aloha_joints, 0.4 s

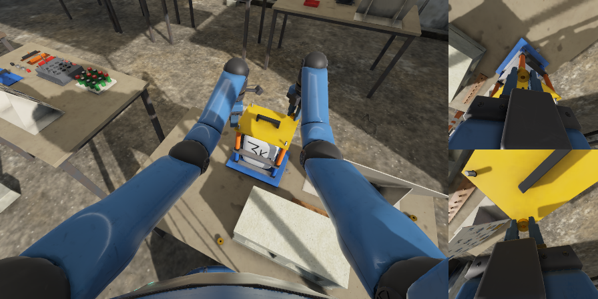R joints 6 53 58 0 -111 -130, 698 -283 322, 0 1 -100, 83 56 0, 24. L joints -23 56 51 0 -107 117, 665 -36 322, 0 0 -100, 100 7 0, 26. Torso joints 714. Base. Head 0 54. Camera 103 0 910, 58 0 -81, 0 -100 0
[-0.408, 0.984, 0.884, -0.004, -1.867, 2.046, 0.27, 0.111, 0.923, 1.007, 0.005, -1.931, -2.272, 0.26, 0.714, 0.000, 0.000, 0.000, 0.001, 0.948]

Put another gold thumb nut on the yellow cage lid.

[-0.421, 1.003, 0.840, 0.004, -1.840, 2.044, 0.00, 0.125, 0.948, 0.953, 0.006, -1.901, -2.277, 0.00, 0.714, 0.000, 0.000, 0.000, 0.001, 0.948]
